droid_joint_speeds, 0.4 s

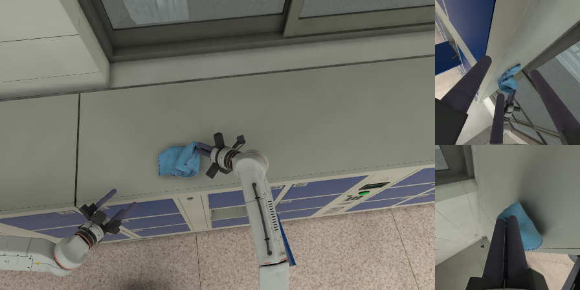R joints 111 61 79 77 -25 -71 24, 755 -322 1093, 44 66 -61, 22 -73 -64, 9. L joints 131 27 64 131 -115 -63 88, 561 -74 1045, 76 -40 -52, 63 65 42, 81. Torso joints 654. Camera 343 -408 2153, 37 3 -93, 6 -100 0

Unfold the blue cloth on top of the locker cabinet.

[-0.24, -0.27, 0.05, -0.75, 0.73, -0.77, 0.23, 0.96, 0.00, 0.00, 0.00, 0.00, 0.00, 0.00, 0.00, 0.30, 0.000]
